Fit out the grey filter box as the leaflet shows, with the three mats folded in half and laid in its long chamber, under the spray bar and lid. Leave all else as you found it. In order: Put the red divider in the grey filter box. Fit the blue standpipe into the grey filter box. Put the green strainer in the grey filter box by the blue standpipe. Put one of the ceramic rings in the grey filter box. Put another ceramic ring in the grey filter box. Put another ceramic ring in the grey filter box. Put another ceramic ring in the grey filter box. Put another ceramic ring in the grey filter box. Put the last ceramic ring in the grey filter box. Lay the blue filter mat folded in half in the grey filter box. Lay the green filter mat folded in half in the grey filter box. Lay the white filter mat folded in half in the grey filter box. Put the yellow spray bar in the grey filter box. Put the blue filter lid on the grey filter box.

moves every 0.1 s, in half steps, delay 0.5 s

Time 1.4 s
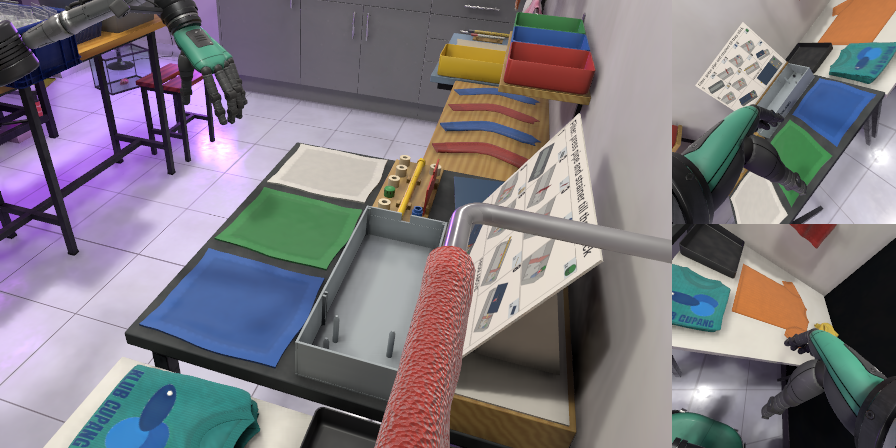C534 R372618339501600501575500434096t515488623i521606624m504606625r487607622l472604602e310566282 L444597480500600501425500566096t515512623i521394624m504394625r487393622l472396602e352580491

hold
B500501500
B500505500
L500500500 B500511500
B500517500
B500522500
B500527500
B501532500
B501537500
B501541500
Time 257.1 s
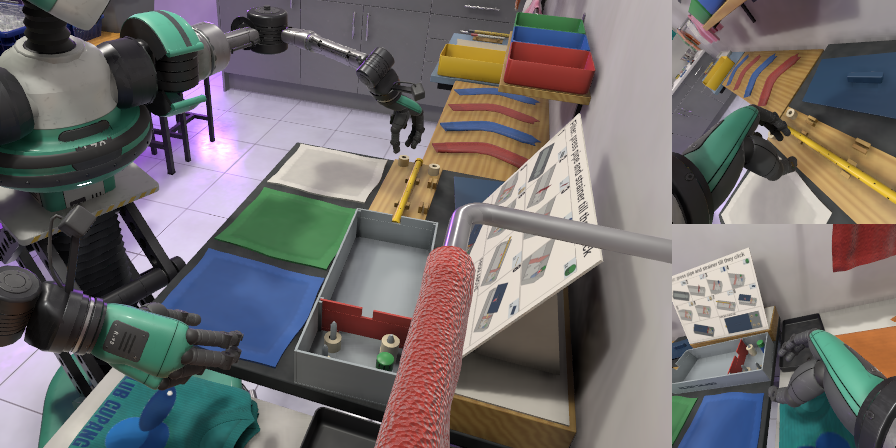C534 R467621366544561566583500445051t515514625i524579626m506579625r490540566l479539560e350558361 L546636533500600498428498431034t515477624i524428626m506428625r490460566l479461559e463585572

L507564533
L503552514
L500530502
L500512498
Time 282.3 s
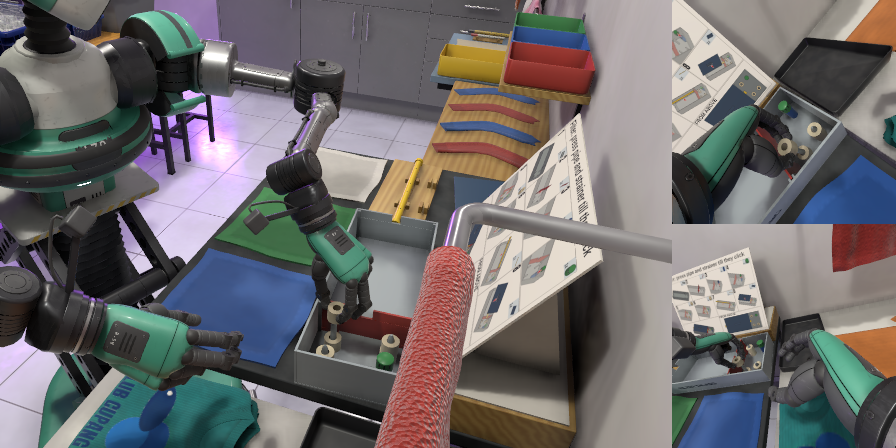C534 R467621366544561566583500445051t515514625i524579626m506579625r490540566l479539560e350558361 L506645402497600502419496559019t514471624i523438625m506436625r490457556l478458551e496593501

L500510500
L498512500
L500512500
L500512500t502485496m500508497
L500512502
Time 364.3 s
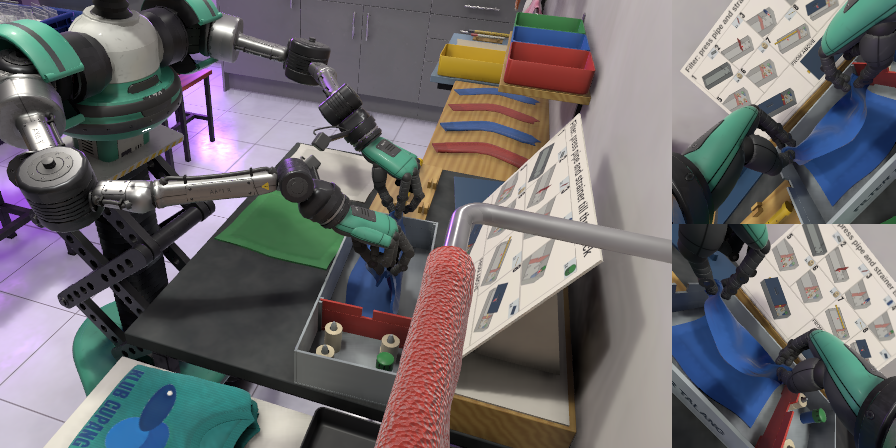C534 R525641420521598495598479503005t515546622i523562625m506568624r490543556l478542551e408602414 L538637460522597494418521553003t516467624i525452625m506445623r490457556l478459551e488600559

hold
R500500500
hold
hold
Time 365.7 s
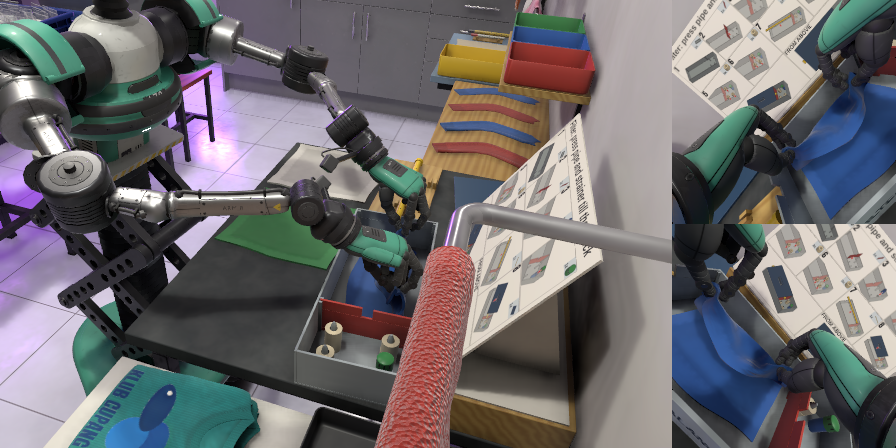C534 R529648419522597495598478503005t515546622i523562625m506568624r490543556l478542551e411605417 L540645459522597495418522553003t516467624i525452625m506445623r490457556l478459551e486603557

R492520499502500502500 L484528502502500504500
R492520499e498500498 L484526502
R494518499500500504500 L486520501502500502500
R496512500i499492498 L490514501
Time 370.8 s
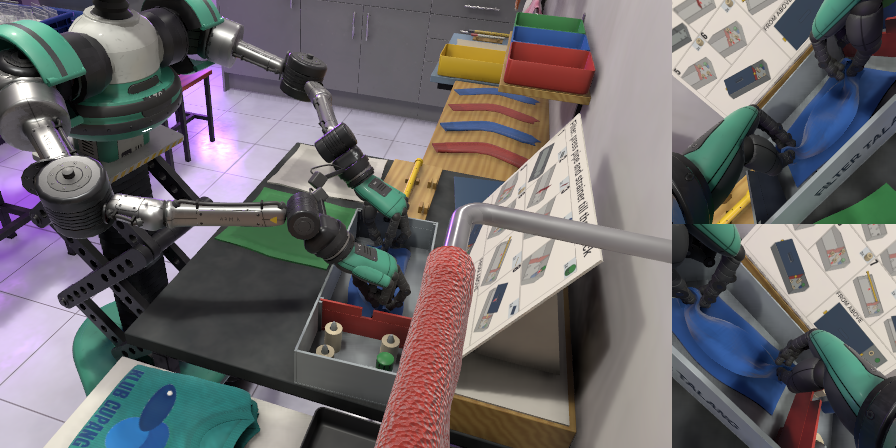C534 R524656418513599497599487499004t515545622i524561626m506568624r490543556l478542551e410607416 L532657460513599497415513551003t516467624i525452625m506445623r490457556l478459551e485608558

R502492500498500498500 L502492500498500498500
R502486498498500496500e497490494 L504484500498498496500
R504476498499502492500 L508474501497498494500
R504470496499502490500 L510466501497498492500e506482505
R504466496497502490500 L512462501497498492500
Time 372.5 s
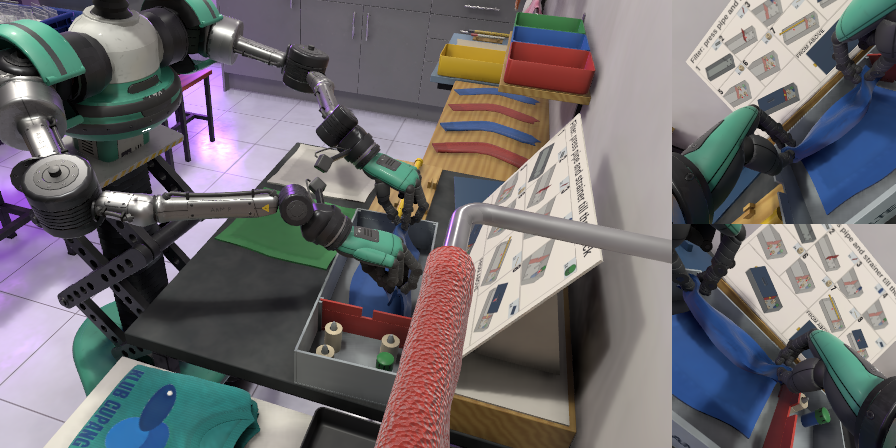C534 R529645415531595492595468496004t515546622i524561626m506568624r490543556l478542551e407605414 L540642460530595492416530545003t516466624i525452625m506445623r490457556l478459551e487603559

R504516496 L506516499
L502510498498500496500
hold
hold
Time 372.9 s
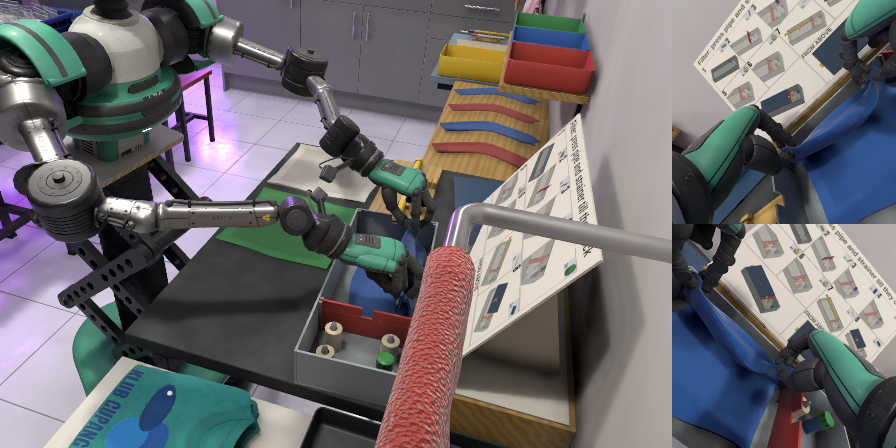C534 R531647414538592490592462495004t515546622i524561626m506568624r490543556l478542551e407608415 L545644459538592490418538543003t515466624i525452625m506445623r490457556l478459551e486605558

hold
hold
R498500502500500502500 L498498502502500504500
R496498502501500506500 L494498501503500508500
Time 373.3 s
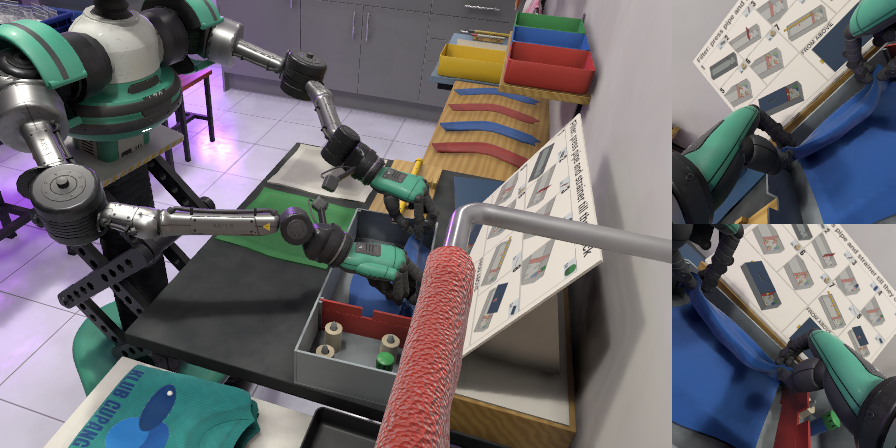C534 R532650413540591489591459494004t515546622i524561626m506568624r490543556l478542551e407610416 L547647459541591489419542542002t515466624i525452625m506445623r490457556l478459551e486607558

R496496502503500510500 L492498503503500510500
R494496501505498515500 L488500503505500513500e504486498
R494498503504498517500 L488500503505500515500
R494496503502498516500 L488500501504502517500
R492496503502500516500e512480503 L488500503504502517500
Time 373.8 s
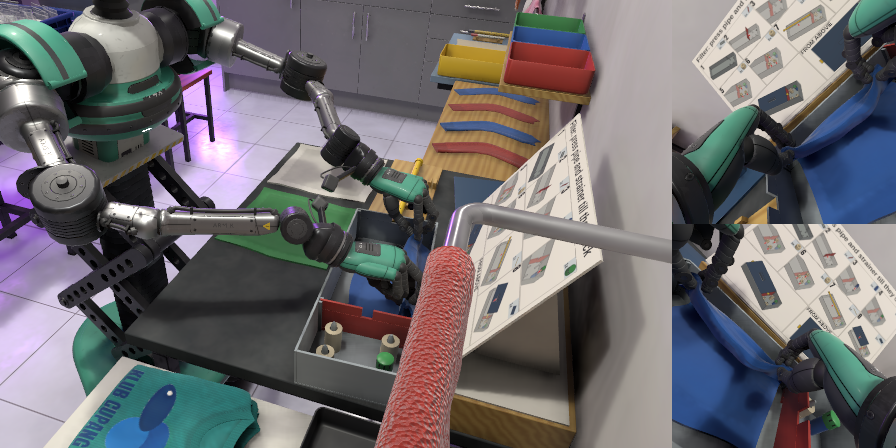C534 R532650413539592489592461494004t515546622i524561626m506568624r490543556l478542551e407610416 L546647459538592490418539543003t515466624i525452625m506445623r490457556l478459551e486607558

R492496503502500516500e512480503 L488498503504502517500
R492498501504500517500 L486498503504500517500
R492500503504498517500 L486502503506500517500
R492500503504500517500 L488502503505500515500
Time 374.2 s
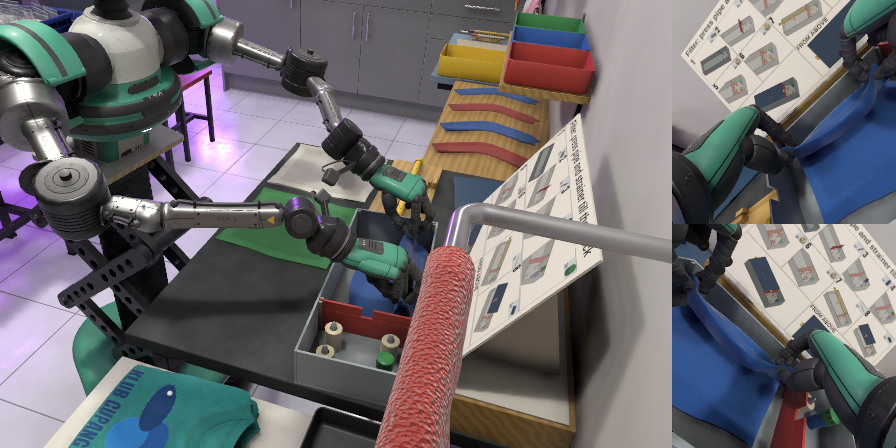C534 R531650414530595492595469494004t515546622i524561626m506568624r490543556l478542551e409608416 L544647460531595492416531544003t515466624i525452625m506445623r490457556l478459551e486605557

R490500503504500517500 L485502505505500515500t501489496
R490502501505500515500 L483504506504500517500m500502499
R490502503503500514500 L485502505504500517500
R490502503502500516500 L485502505504500517500
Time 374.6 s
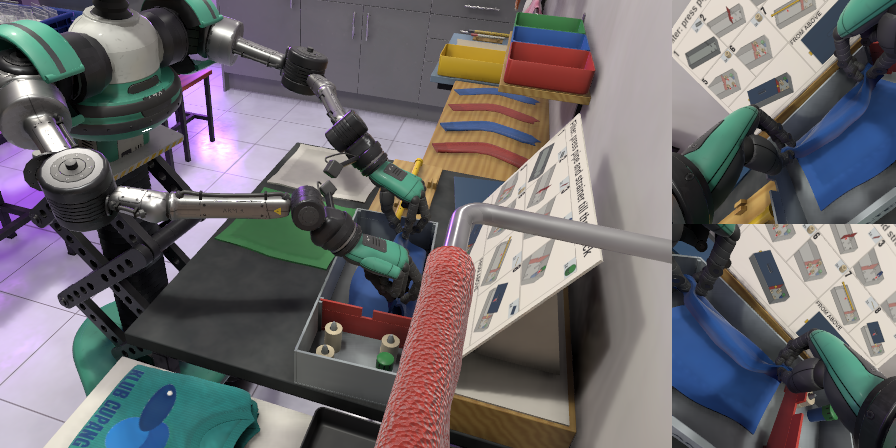C534 R529650414519598495598481494004t515545622i524561626m506568623r490543556l478542551e412604417 L540648460519598495413520545003t515466624i525452625m506445623r490457556l478459551e486604556

R492502503504500517500 L485504505505500515500
R492502501504500517500 L485504505505502515500
R490502501503500514500 L485504505505500515500
R492500503503500512500 L488502503505500515500
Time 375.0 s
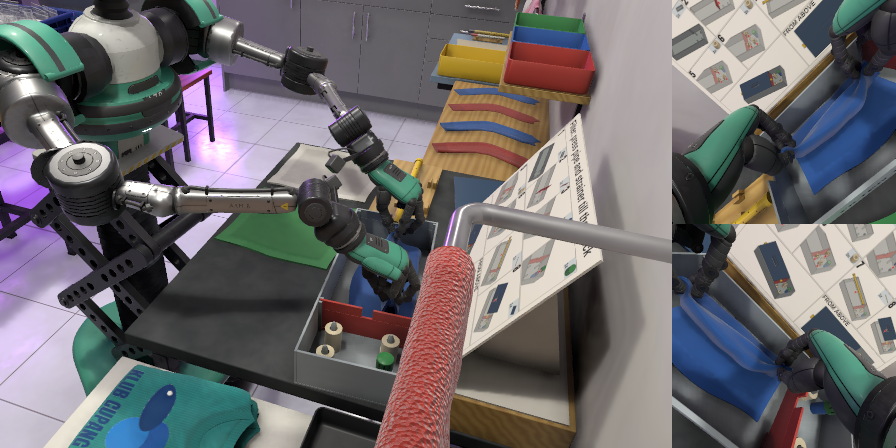C534 R526650415507600499600493494004t515545622i524561626m506568623r490543556l478542551e415602419 L537649461507600498411507546002t515467623i525452625m506446623r490457556l478459551e486603555

R494500501503500510500 L490502501503500510500
L496500502
hold
hold
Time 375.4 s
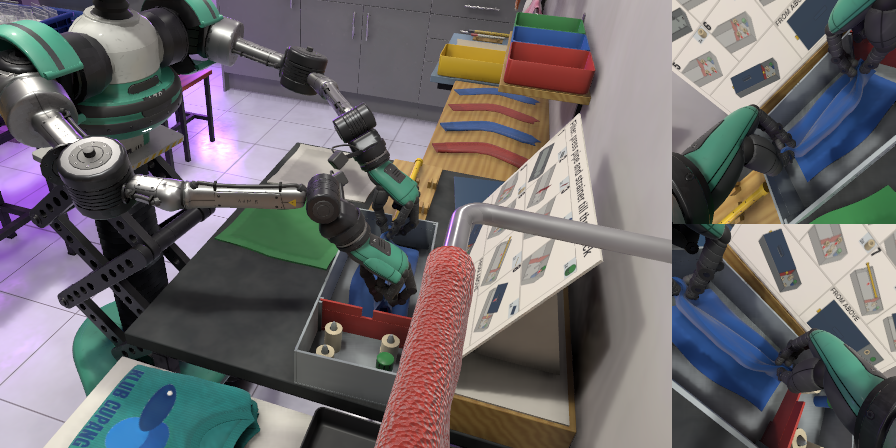C534 R524651416496600502600504494004t515545622i524561626m506568623r490543556l478542551e418601421 L533650462496600501411496546002t515467623i525452625m506446623r490457556l478459551e486603554

hold
R498500500
R496500502 L496500500
R492504503 L492504501
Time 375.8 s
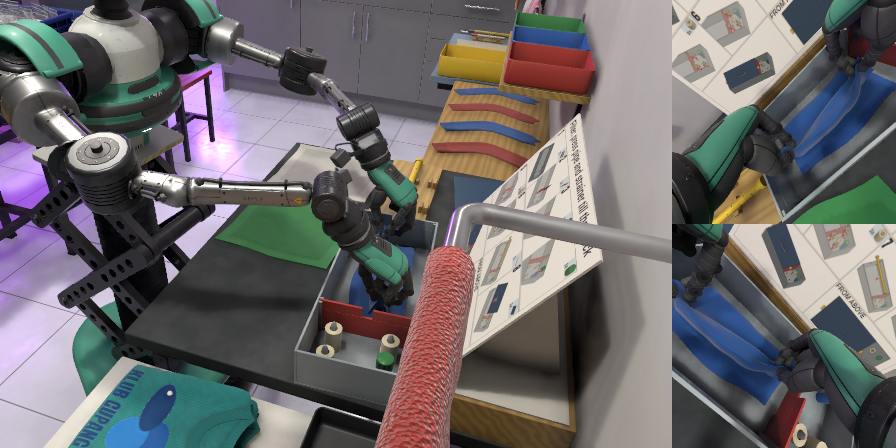C534 R523651416491600503599509494004t515545622i524561626m506568623r490543556l478542551e420600422 L532650462492600503412491546002t515467623i525452625m506446623r490457556l478459551e486603553

R487506507 L488508501500502500500
R483508510500498500500 L484514500
R479510510 L482516500500502500500
R479512510500498500500 L486520501500502500500
R483516508500498498500 L492522499498502498500
R489518507500498496500 L498524500498500496500
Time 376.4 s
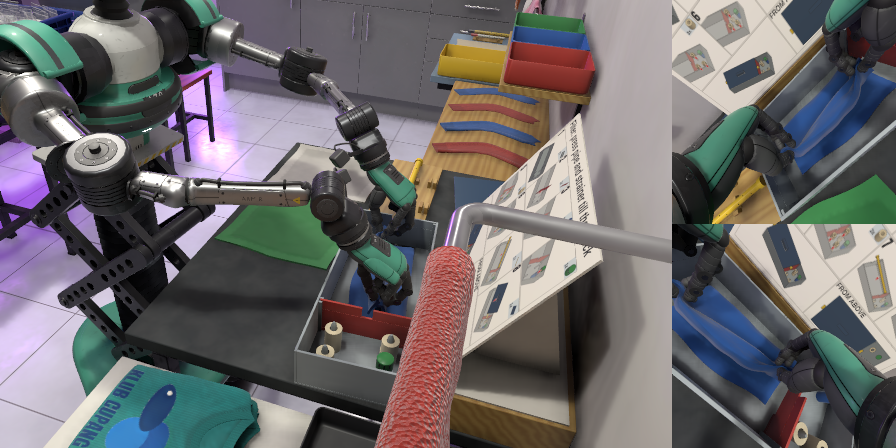C534 R522651416491600503599509494004t515545622i524561626m506568623r490543556l478542551e419600422 L531650462492600503412491546002t515467623i525452625m506446623r490457556l478459551e486603553

R494520503500498496500 L500524502498500496500
R498516500500500496500 L500518500
R500510500 L500512500
R500506500 L500504500500500498500
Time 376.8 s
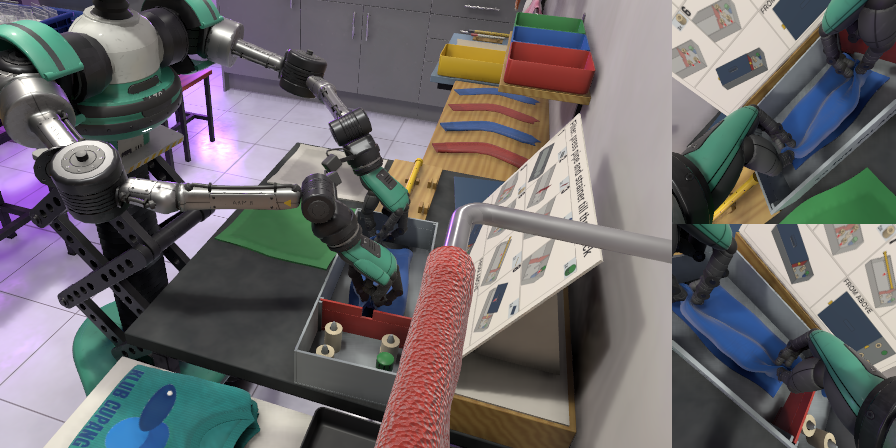C534 R518654419492600502600509495004t515545622i524561626m506568623r490543556l478542551e414603418 L528654462492600503412492547002t515467623i525452625m506446623r490457556l478459551e485606555

Le502494500
hold
hold
hold
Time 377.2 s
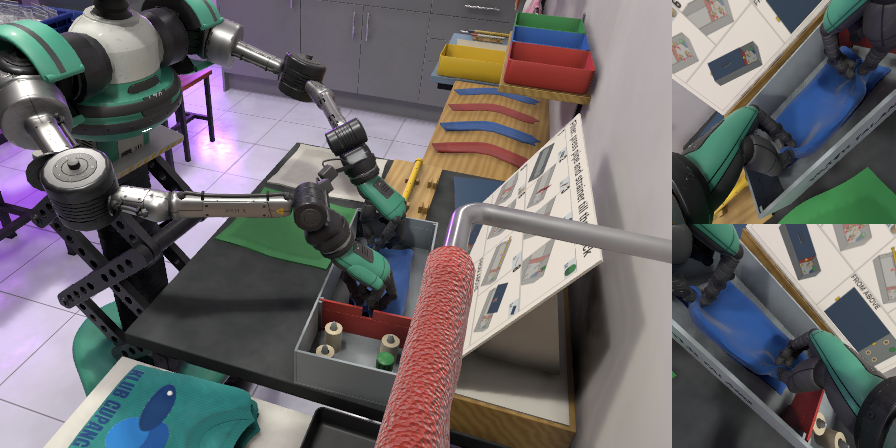C534 R517657419494600502600506496004t515545622i524561626m506568623r490543556l478542551e412604417 L528658462494600502412494548002t515467623i525452625m506446623r490457556l478459551e485608555

R500502500498500496500 L500502500498500498500
R498506500499500492500 L498508500495500493500
R496506500499500490500 L498510500495500491500
L498508502
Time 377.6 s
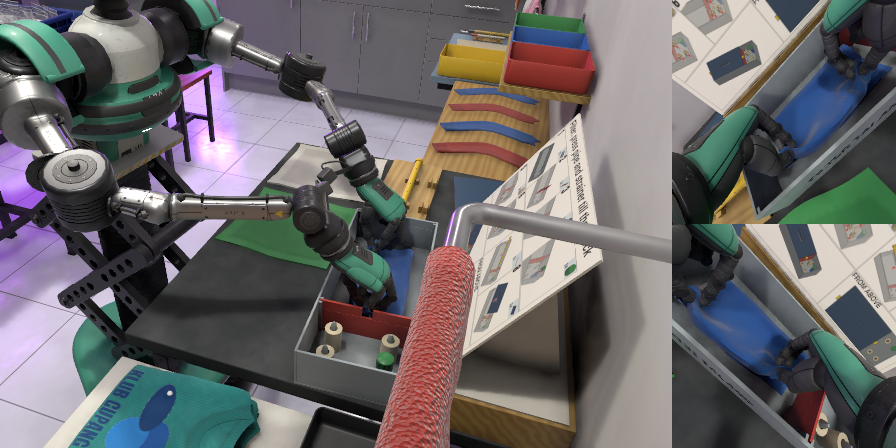C534 R517658419495600503600506496004t515545622i524561626m506568623r490543556l478542551e412605417 L528659462495600502412495548002t515467623i525453625m506446623r490457556l478459551e485607555

R500500500
hold
L502502500
R500502500
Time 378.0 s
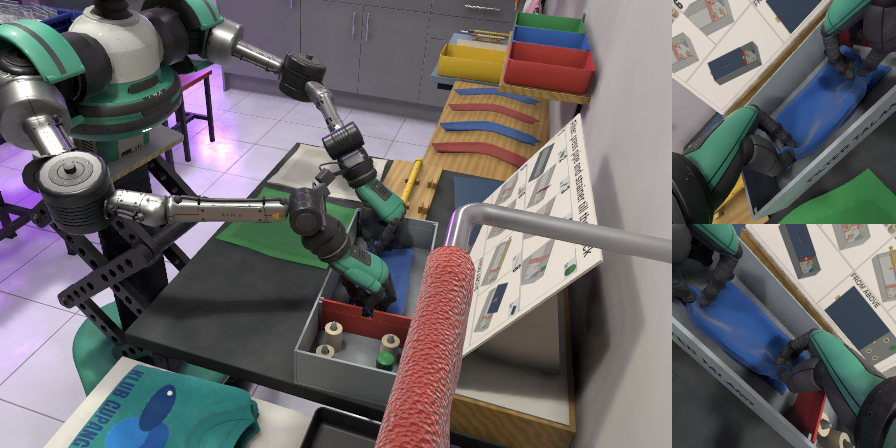C534 R517659419498600502600502496004t515545622i524560626m506568623r490543556l478542551e411605416 L528660462498600500412498548002t515467623i525453625m506446623r490457556l478459551e485608556

L500502500
hold
hold
Rt501504498i499495498m500500501r500500501 L502502500t501491497i498504498m500499500r500500501
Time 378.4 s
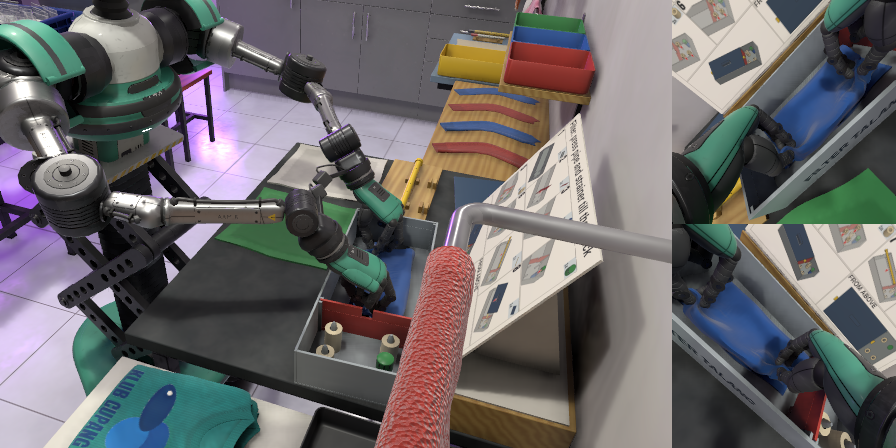C534 R517659419500600502600500496004t515545622i524560626m506568623r490543556l478542551e409606416 L528660462499600499412500548002t515467623i525453625m506446623r490457556l478459551e485608557

R504502500t500490502i500505500m500505501r500499502l501499503 L504502498t501502500i500490502m501490502r500502503l500501501
R506502499t500475503i500515500m500510502r500499505l501498507 L508500499t500515501i502476502m501479502r500502505l501502506
R508500499t500470502i500518500m500510501r500498505l500498505 L508500499t500520502i501474501m500478502r500502508l501502507
R506498497t500478501i500514500 L508500497t500518501i499474498m500484501
R506498499m500504500r500500502l500500502 L506500497t500508500i496481497m500490500r500500504l500500503
R506498499t500497500i500502500m500501500r500500502 L508498499i496487497
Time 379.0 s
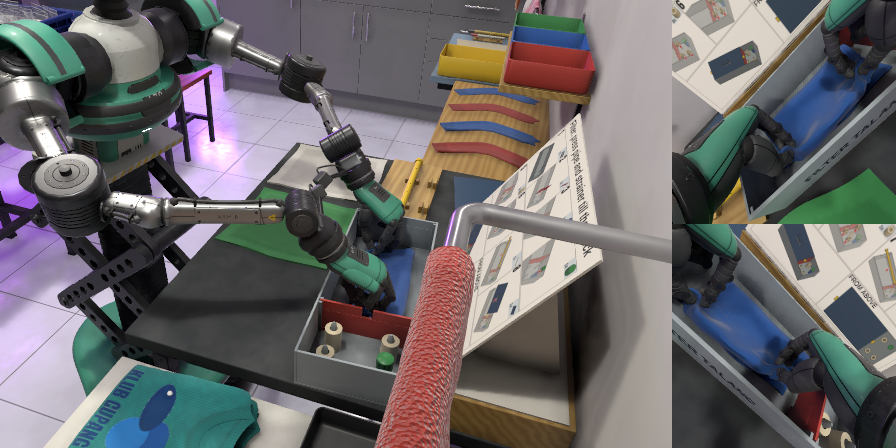C534 R517659419500600502600500496005t515545622i524561625m506568624r490543556l478542551e409606416 L528661462499600499412500548003t515466623i525452625m506444623r490457556l478459551e485608557

R508500499r500500502 L508498499l500500501
R506500499r500500502l501500501 L508500497i501503501
R506500499r500500502 L506500497i502507502m500500499
R506498499 L506500497t500499500m500501500
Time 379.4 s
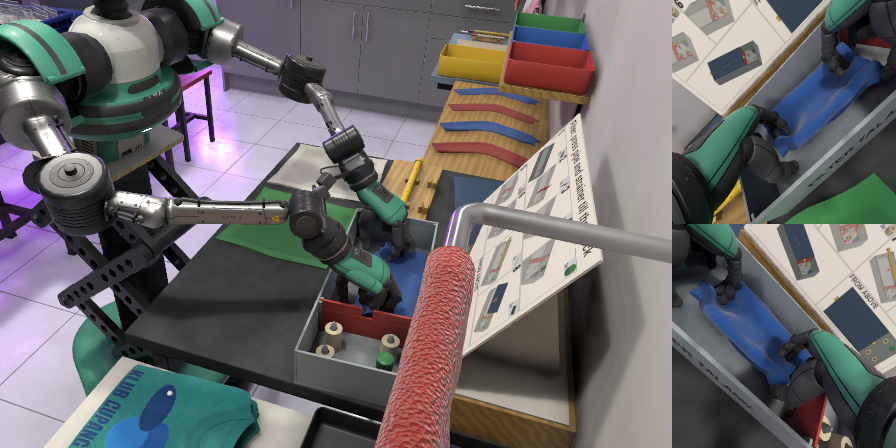C534 R518659418500600502600500496048t515516625i524579625m506579625r490541562l478539557e411606417 L530661462499600499412500548049t515485625i525422625m506421626r490460565l479461558e485608556

R506500499r500499501 L506500499m500501500
R506502499r500499501 L508502499m500501501
R506502499 L508502499m500501501
L506502499
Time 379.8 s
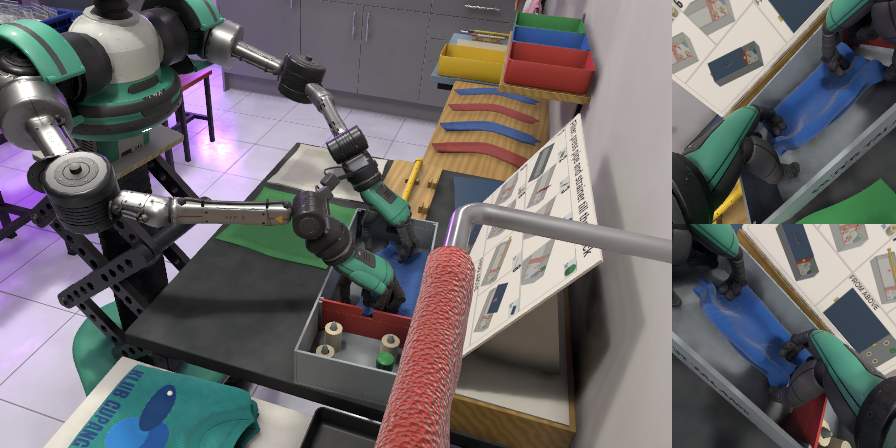C534 R520659418500600502600500496050t515514624i524579625m506579625r490541565l479539559e412606418 L532661461499600499412500548054t515486624i523417624m506418625r490459566l479461559e485608555

R502500498
Li500501501
hold
Li501500500
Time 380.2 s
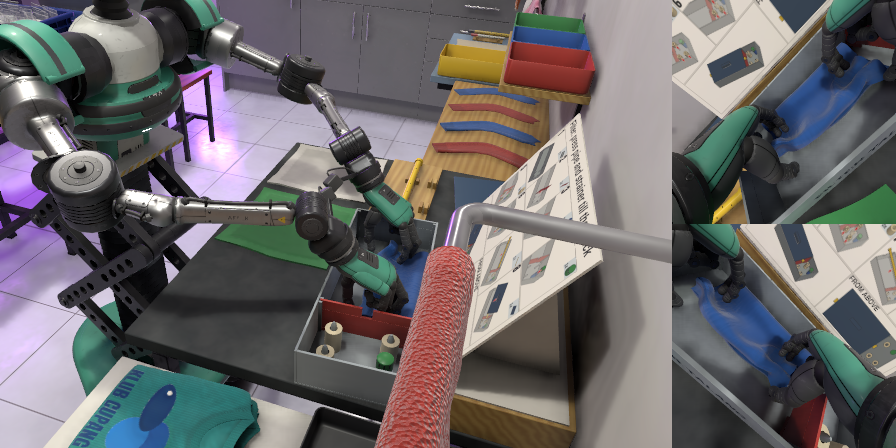C534 R521659418500600502600500496050t515514624i524579625m506579625r490540566l479539559e413606419 L533661461499600499412500548051t515486624i523420625m506419625r490459566l479461559e484608554

R500498500 L504498500
R500494498 L508494501
R500494496m500501501 L508492501
R498496498m500501500
R498498500 Li499500500m500500499
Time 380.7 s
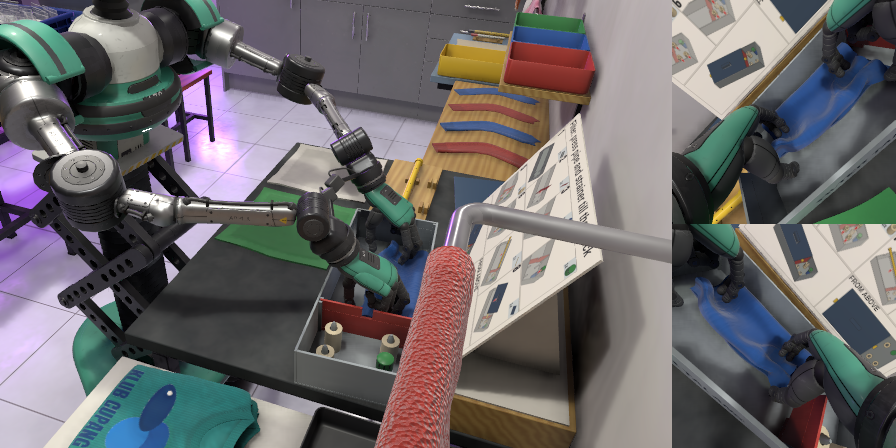C534 R522659418500600502600500496050t515514624i524579625m506579625r490540566l479539559e414606419 L534661461500600499412500548050t515486624i523421626m506421625r490459566l479461559e484608554

L500498500
hold
Rm500499500
Lm500500501
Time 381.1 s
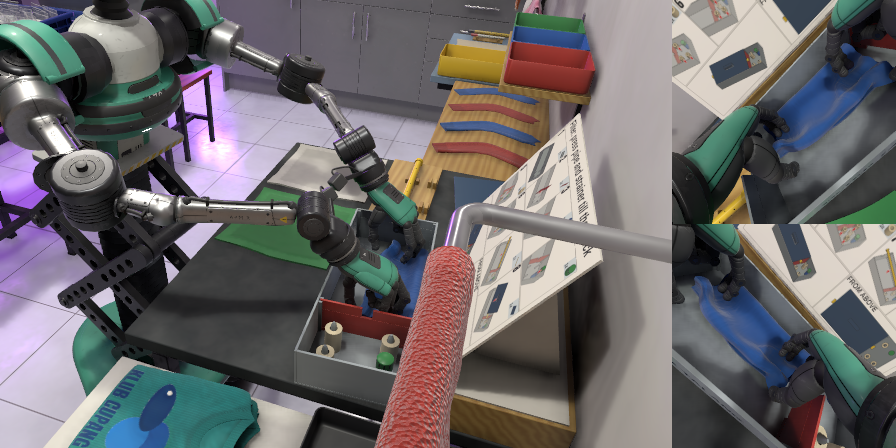C534 R522659417500600502600500496051t515514624i524579625m506580626r490540566l479539559e414606419 L535660461499600499412500548050t515486624i524421625m506420626r490459566l479461559e484608554

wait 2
Rt500505500i500495500m500495500 Lt500495500i500505500m500505500
hold
Rt500505500i500495500m500495500 Lt500495500i500505500m500506500
Rt500504500i500495500m500495500 Lt500496500i500505500m500505500
Rt500504500i500495500m500495500 Lt500496500i500505500m500505500
Rt500504500i500495500m500495500 Lt500496500i500505500m500506500
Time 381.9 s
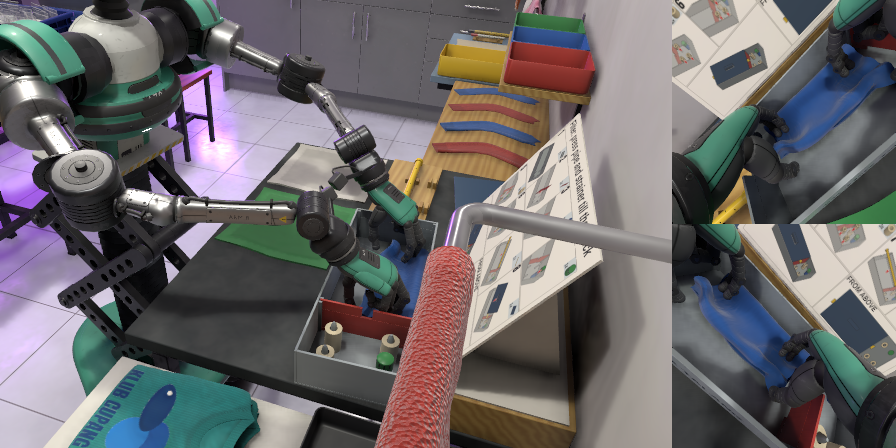C534 R521658417500600502600500496050t515514624i524579625m506579625r490540566l479539559e414606419 L535660461499600499412500548049t515485624i523421625m506421626r490459566l479461559e484607554

Rt500504500i500495500m500495500 Lt500496500i500505500m500506500
Rt500505500i500495500m500495500 Lt500496500i500505500m500506500
Rt500505500i500495500m500495500 Lt500495500i500505500m500506500
Rt500505500i500495500m500495500 Lt500495500i500505500m500506500
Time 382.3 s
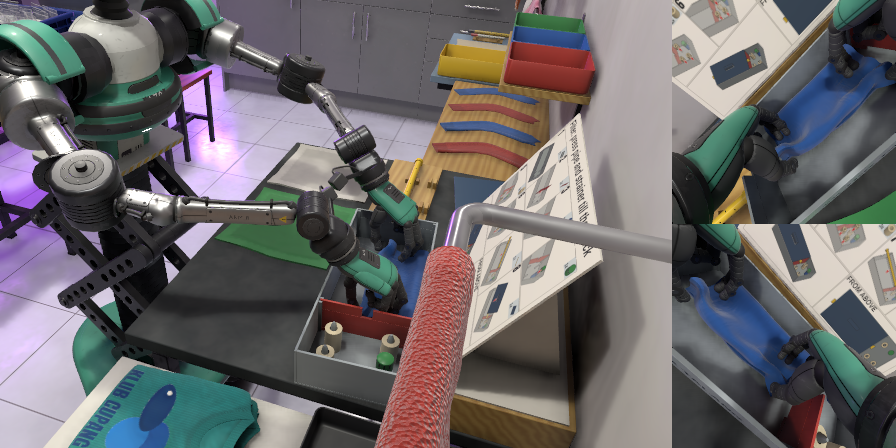C534 R521658417500600502600500496035t515521625i524571625m506571625r490540566l479539559e414606419 L535660461499600499412500548034t515479624i523429625m506429626r490459566l479461559e484607554

Rt500505500i500495500m500495500 Lt500495500i500505500m500506500
Rt500505500i500495500m500495500 Lt500495500i500505500m500506500
Rt500505500i500495500m500495500 Lt500495500i500505500m500506500
Rt500505500i500495500m500495500 Lt500495500i500505500m500506500
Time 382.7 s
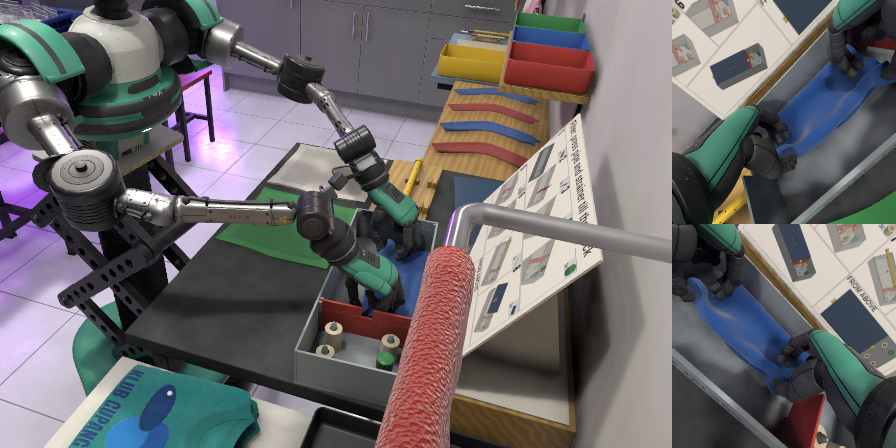C534 R521658417500600502600500496025t515526625i524566625m506565625r490540566l479539559e414606419 L535660461499600499412500548024t515474625i523435625m506435626r490459566l479461559e484607554

Rt500506500i500494500m500495500 Lt500495500i500506500m500506499
Rt500506500i500494500m500494500 Lt499494500i500506500m500507499
Rt500507499i500494499m500494499 Lt499493499i500507499m500507499
Rt500506499i500493499m500493499 Lt500496499i500507498
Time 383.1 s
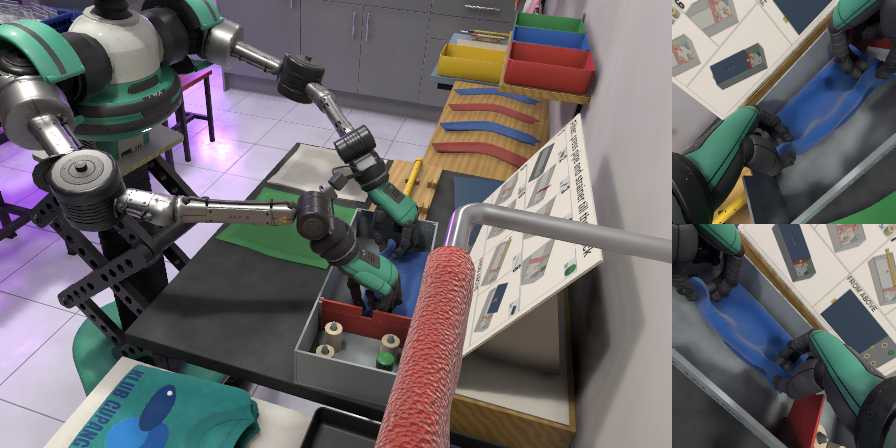C534 R521658417500600502600500496012t515532625i524559626m506559625r490540566l479539559e414606419 L535660461499600499412500548010t515468625i523442626m506444626r490459566l479461559e484607554

Rt499505498i499493498m500492498 Lt500491497i499505498m499505497
Rt499509498i499497499m499496498 Lt500484496i498507498m499507496r500500498l500500498
Rt500517495i498495498m499494496r500500498l500500499 Lt501479493i497508497m499509494r500500497
Rt501522493i497493497m499492495r500500497l500500497 Lt501479493l501500497
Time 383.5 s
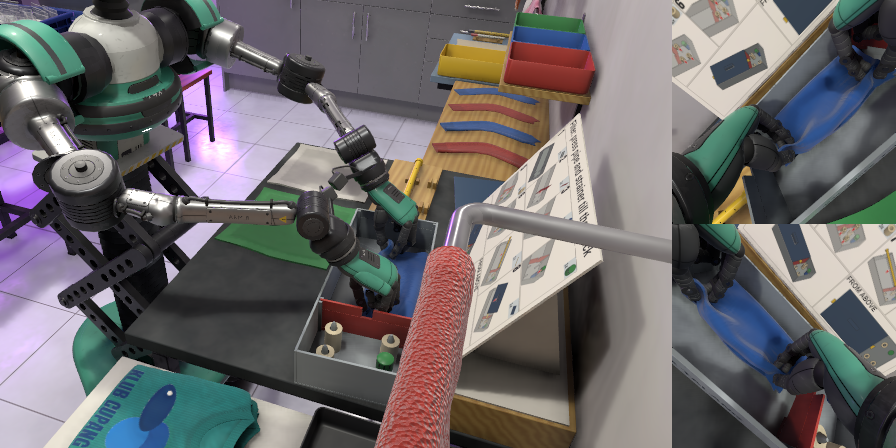C534 R521658417500600502600500496006t515534626i524554626m507555627r490540566l479539559e414606419 L535660461499600499412500548004t515466626i524446626m507448627r490459566l479461559e484607554

Rt501522493i497491497m499490495r500500497 Li497509496m498510495r500500497
Rr500500497l501500498 Lr500500497l501499498
Rr500500497l501501498 Ll500500498
Rr500500497l501501498 Lr500500497l500500498
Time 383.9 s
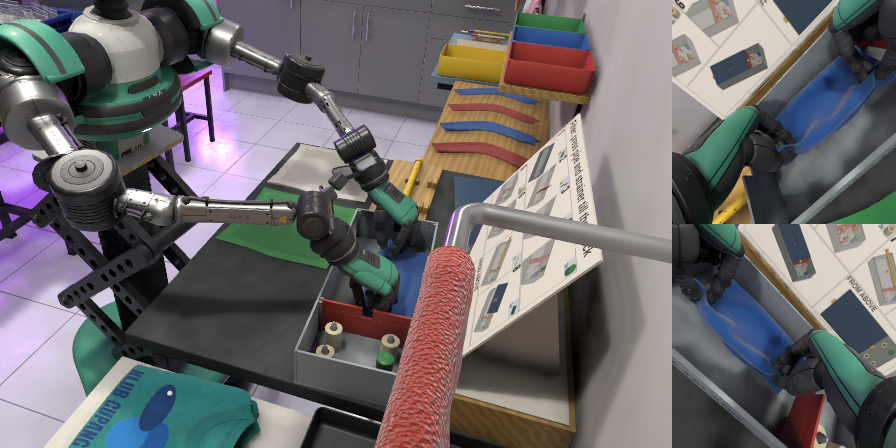C534 R521658417500600502600500496004t516533626i525552626m507553627r490540566l479539559e414606419 L535660461499600499412500548002t515466626i524448626m507449627r490459564l479461558e484607554

Rr500500497l500500498 Ll500500498
Rr500500497l500500498 Lr499499497l500499498
Rl500500498 Ll500499498
Rr500501498l500501498
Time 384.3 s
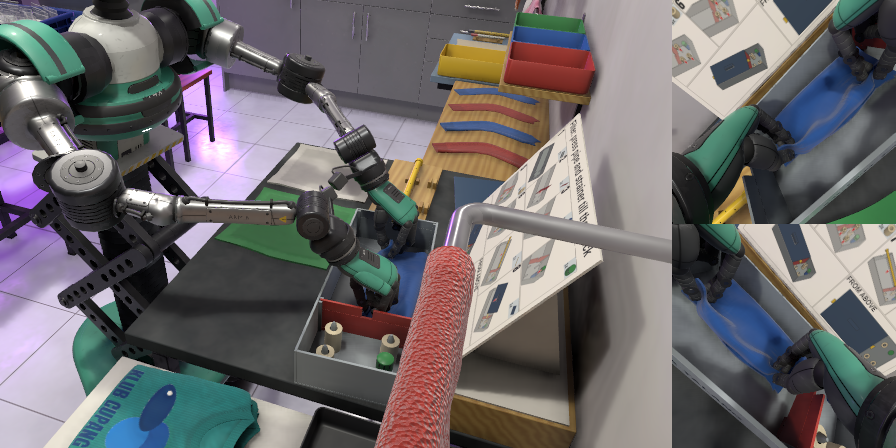C534 R521658417500600502600500496003t516534626i524552626m507553626r490540562l479540556e414606419 L535660461499600499412500548002t515465625i524448626m507448627r491460561l479460555e484607554

Lr500499499l500499499
Rr499501499l500501499 Ll500499499
Rr499501499 Lr500499499
L500500500r500499499
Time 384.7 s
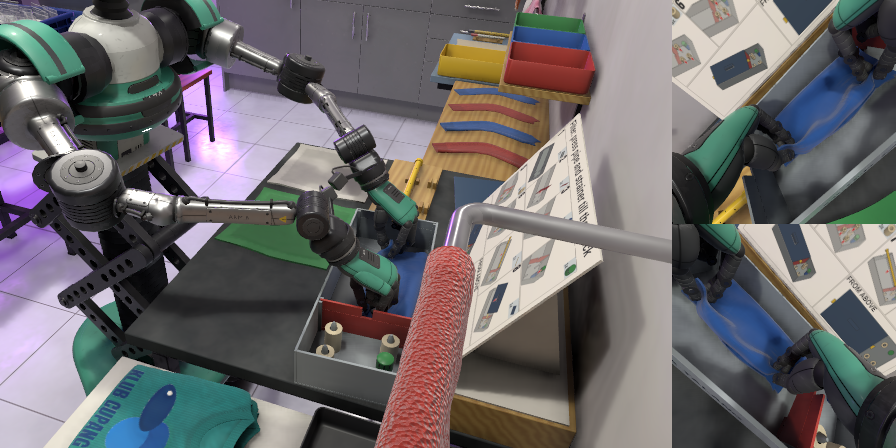C534 R521658417500600502600500496003t516534626i524552626m507553626r491540559l479540553e414606419 L535660461499600499412500548002t515465625i524448626m507448627r490459558l479460553e484607554

Rr500502499
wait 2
R500494500 L500496500
R500490500 L500490500
R500486500 L500486500
R500486500 L500484500
R500482500 L498482500
R500480500 L498478500
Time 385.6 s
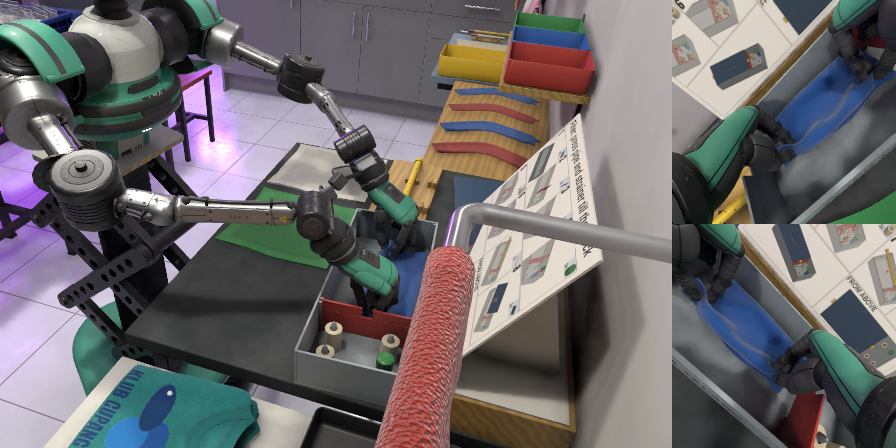C534 R521658417500600502600500496003t516534626i524552626m507553626r490543556l478542551e414606419 L535660461499600499412500548002t515465625i524448626m507448627r490457556l478458551e484607553

R500476500 L500474502
R500472500 L500470502
R500468500 L500468500
R500466500 L500466500
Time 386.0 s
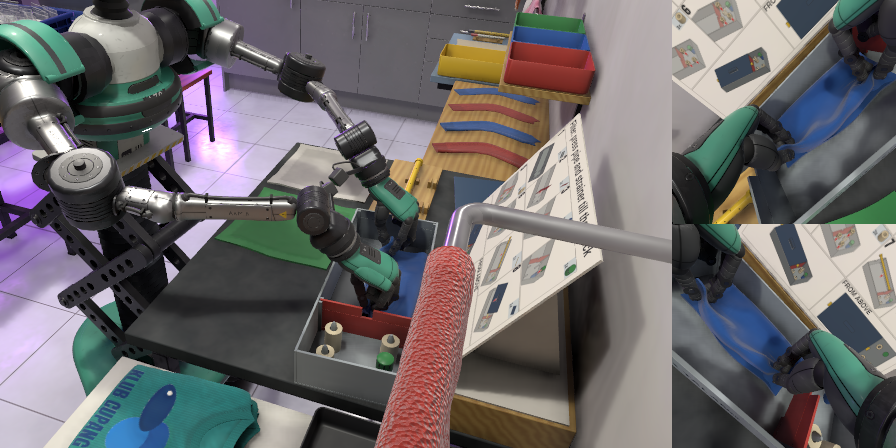C534 R522656417500600502600500496003t516534626i524552626m507553626r490543556l478542551e414605419 L535657461499600499412500548002t515465625i524448626m507448627r490457556l478458551e485607554

R498468500 L500466500
R498470500 L500466500
R500480500 L500478500
hold
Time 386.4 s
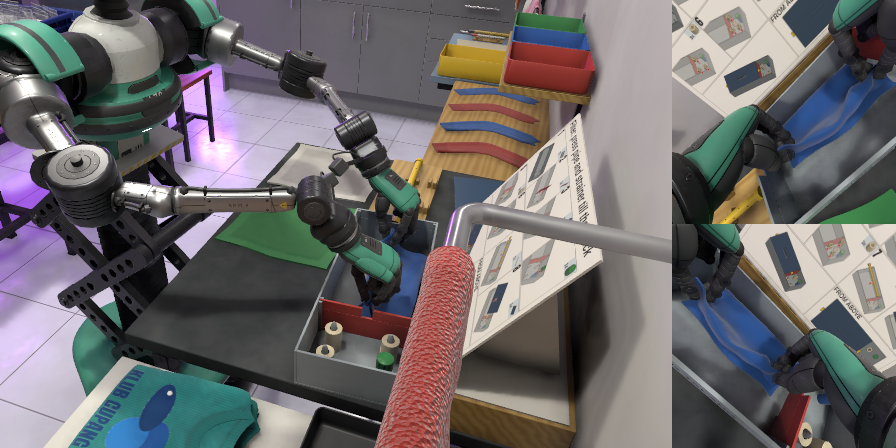C534 R522651417500600502600500496003t516534626i524552626m507553626r490543556l478542551e414603418 L535652461499600499412500548002t515465625i524448626m507448627r490457556l478458551e485605554

R500498502
hold
hold
hold
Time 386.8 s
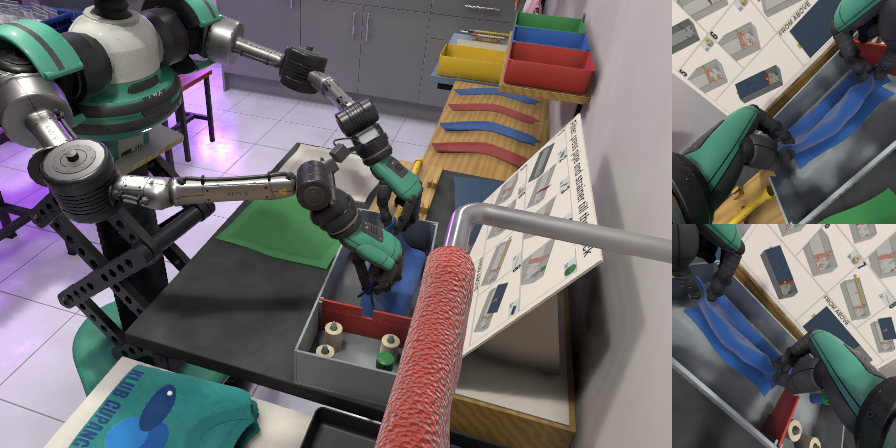C534 R521645417500600502600500496003t516534626i524552626m507553626r490543556l478542551e414601417 L535645461499600499412500548002t515465625i524448626m507448627r490457556l478458551e486602554

R500500500
hold
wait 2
R500498500 L500496500
R502486500498500498500 L500486500500500498500
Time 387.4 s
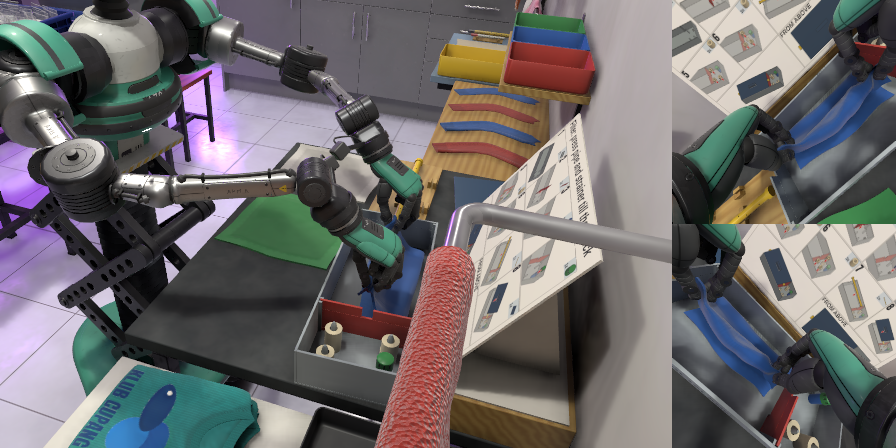C534 R522644417500600502600500496003t516534626i524552626m507553626r490543556l478542551e414600417 L535645461499600499412500548002t515465625i524448626m507448627r490457556l478458551e486602554

R504472498498502496500 L502472500498500496500
R506456499497502494500 L504456498499502492500
R508446499497502492500 L506444499499502490500e506472505
R508438499495502489500t501522493 L506438499499502490500
R506438497497502492500e497474494 L504438500499502492500
R500438498497502494500e497470492 L500438498499502494500
R498436500498502496500i497490496 L496438498
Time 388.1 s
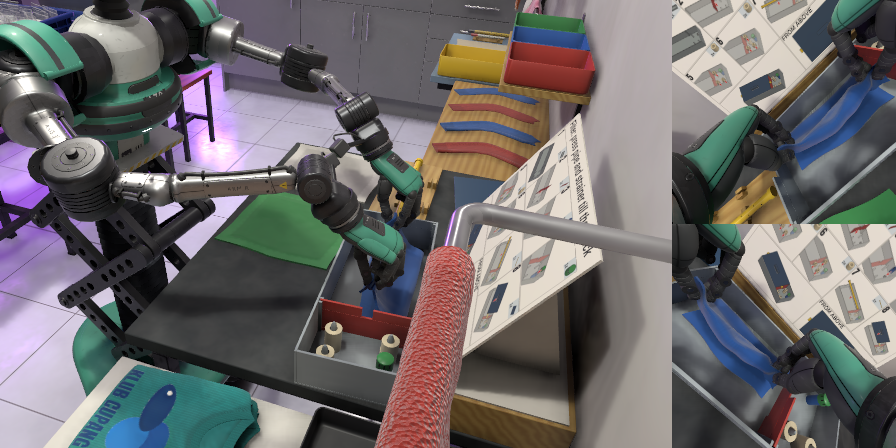C534 R522642417501600501600499495003t516534626i524552626m507553626r490543556l478542551e414600417 L535643461501600499412501548002t515465625i524448626m507448627r490457556l478458551e486601554

R494436499498500496500 L492440499498500496500
R492436499 L490438501
R490438499498500498500i498490496 L492438501500500496500
R492438501498500496500 L492436501
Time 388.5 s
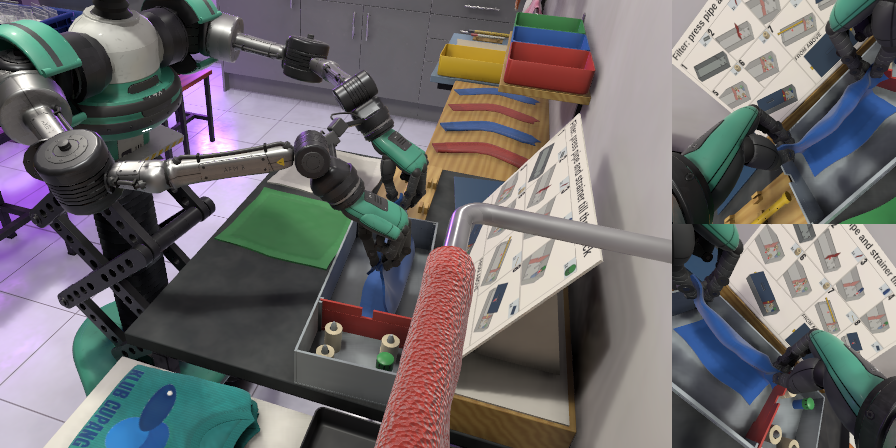C534 R524630417507600498600493494003t516535626i524552626m507553627r490543556l478542551e413596416 L537631461507600498413507549001t515465625i524448626m507448627r490457556l478458551e487596555

R490438501 L490438499500500498500
R490438499500500498500 L488438499498500498500e498468498
R484442498 L484444498e498468498
R478446498 L478446498
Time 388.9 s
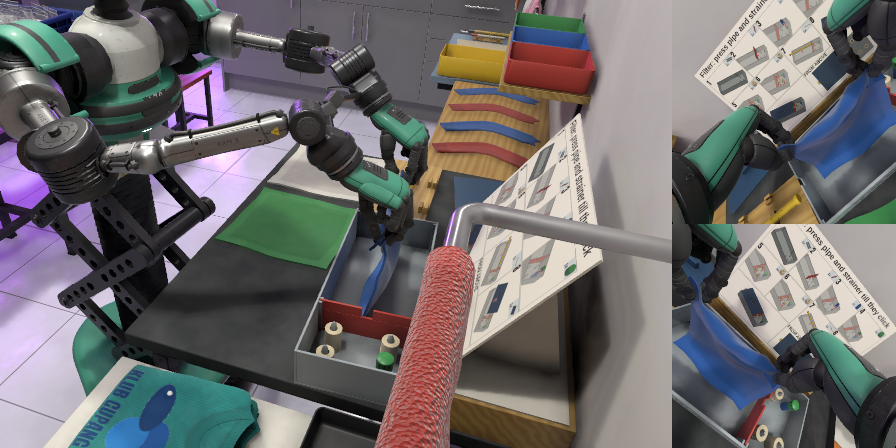C534 R523616416510599497599490494003t516535626i524552626m507553627r490543556l478542551e412589415 L536617460510599497413511549001t515465625i524448626m507448627r490457556l478458551e488590554

R466452495 L468452495
R461456490 L461454492
R455460487502502502500 L455460489502502502500
R453462487502502504500 L453464487502502504500
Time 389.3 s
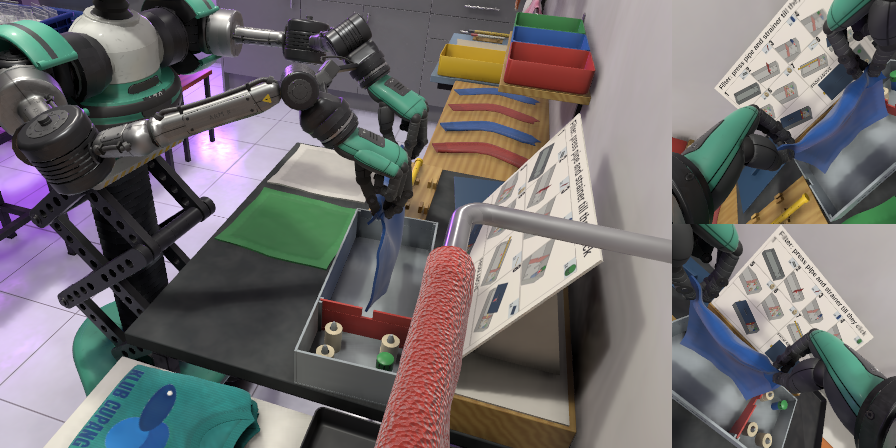C534 R521605416512599496599488494003t516535626i525552626m507554627r490543556l478542551e412586414 L534606460512599497414512549001t515465625i524448626m507448627r490457556l478458551e487585553

R451468485 L453470485
R450478481502500504500e462488480 L452476481502500504500
R448488475501500506500 L448486475502502504500
R447496471501502506500 L449494469502502504500
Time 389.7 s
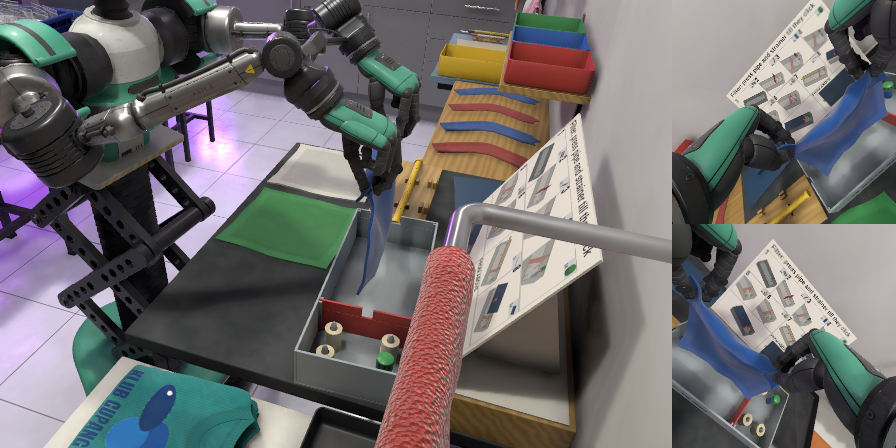C534 R514594415512599496599487494003t516535626i525552626m507554627r490543556l478542551e407582411 L527595459512599496414512549001t515465625i524448626m507448627r490457556l478458551e486579551

R449498469502502504500 L449500467502502504500
R447502467502502504500 L449502467502502504500e485488472
R447502467502502504500 L449502467502502504500
R449502469502502504500 L449502469502502504500
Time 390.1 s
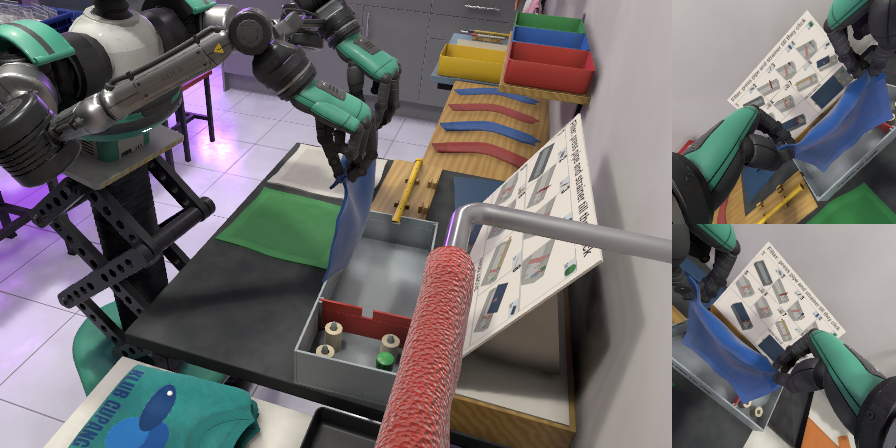C534 R505589412510599497599489493003t516535626i525552626m507554627r490543556l478542551e402581408 L519590456510599497414510550001t515465625i524448626m507448627r490457556l478458551e485577548

R453510469501502506500 L453510471501502506500
R460518474501500506500 L462516474
R472530479502500504500 L474530479502500504500
R483542486502500504500 L483542486502500504500
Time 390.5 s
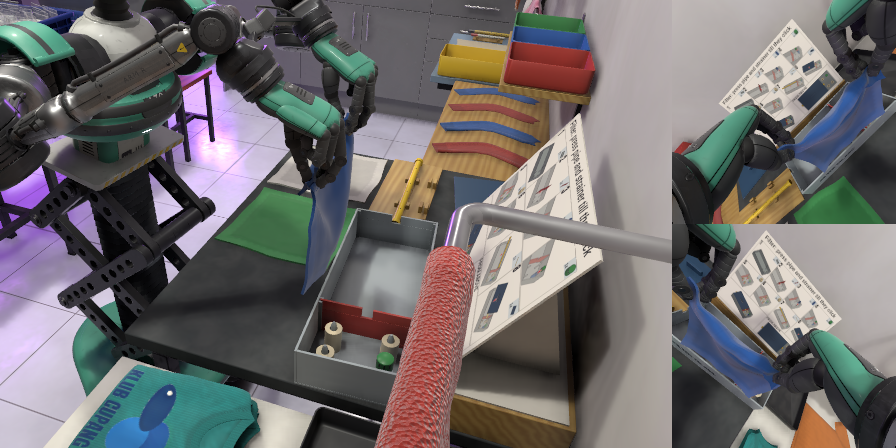C534 R493589405507600498599493491003t516535626i525552626m507554627r490543556l478542551e391581404 L507589449507600498414507551001t515465625i524448626m507448627r490457556l478458551e481575541

R491552491502500504500 L491554491502500504500
R497556494502500504500 L497556494500500504500
R498548496 L500548496
R498536496502500502500 L500534498500500502500
